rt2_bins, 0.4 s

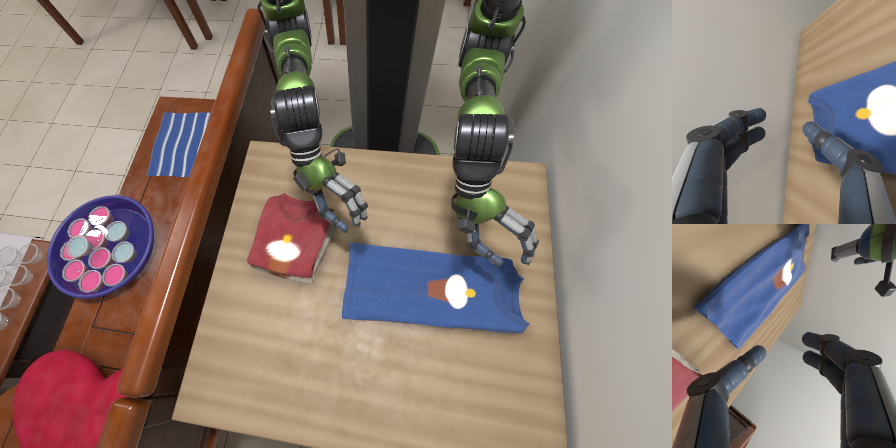R 494 -3 909, 60 70 -40, -10 56 82, 40, tips 0 -29 146, 12 28 147, -12 28 147. L 514 305 908, 58 67 -46, 7 -61 -79, 40, tips 0 30 146, 12 -28 147, -12 -28 147. Camera 754 80 1559, -35 -15 -92, -20 98 -9

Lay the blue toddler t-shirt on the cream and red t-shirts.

0 131 125 134 171 171 69 175 128 128 128 128 128 128 128 128 128 144 118 133 167 164 66 174 128 128 128 128 128 128 128 128 128
